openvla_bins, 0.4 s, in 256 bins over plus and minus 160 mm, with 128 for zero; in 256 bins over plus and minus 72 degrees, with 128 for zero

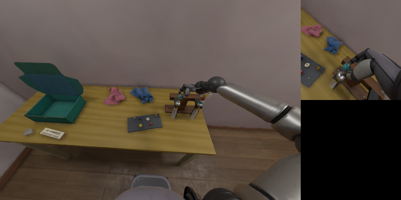R 179 -25 595, -39 65 65, -17 -75 64, 10, tips 13 24 104, 13 54 105, 6 37 52, -9 36 47. Base. Camera 693, 0 -65 -76

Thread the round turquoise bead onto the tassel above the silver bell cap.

127 144 146 128 128 128 0 128 128 128 128 128 128 128 128 128 128 128 128 128 128 128
